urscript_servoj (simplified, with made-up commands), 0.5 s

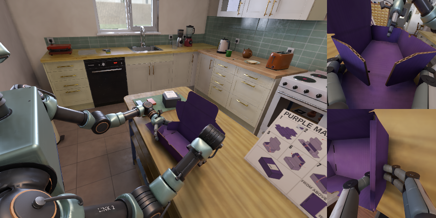R joints 39 -5 83 19 -110 99, 617 -110 893, 16 39 -91, 8 -92 -38, 6, tips 0 -12 144, 12 11 144, -12 11 146. L joints 42 9 47 82 -92 2, 634 102 882, 6 -96 -26, -99 -8 6, 126, tips 0 88 138, 12 -86 139, -12 -86 139. Torso joints 644. Base. Camera 193 -442 1473, 50 69 -52, 82 -58 3
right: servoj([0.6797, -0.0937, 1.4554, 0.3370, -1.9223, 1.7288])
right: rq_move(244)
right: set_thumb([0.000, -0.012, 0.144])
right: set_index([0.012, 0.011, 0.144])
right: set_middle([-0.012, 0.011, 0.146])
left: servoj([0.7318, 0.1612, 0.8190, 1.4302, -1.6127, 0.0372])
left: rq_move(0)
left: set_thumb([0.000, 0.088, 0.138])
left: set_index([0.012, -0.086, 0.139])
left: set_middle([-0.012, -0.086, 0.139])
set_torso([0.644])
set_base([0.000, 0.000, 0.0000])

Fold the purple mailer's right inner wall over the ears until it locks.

right: servoj([0.7151, -0.1009, 1.3947, 0.3176, -1.9036, 1.7168])
right: rq_move(255)
right: set_thumb([0.000, 0.002, 0.138])
right: set_index([0.012, -0.001, 0.140])
right: set_middle([-0.012, -0.003, 0.140])
left: servoj([0.7949, 0.1569, 0.7035, 1.4140, -1.6053, -0.0167])
left: set_thumb([0.000, 0.086, 0.139])
left: set_index([0.012, -0.085, 0.140])
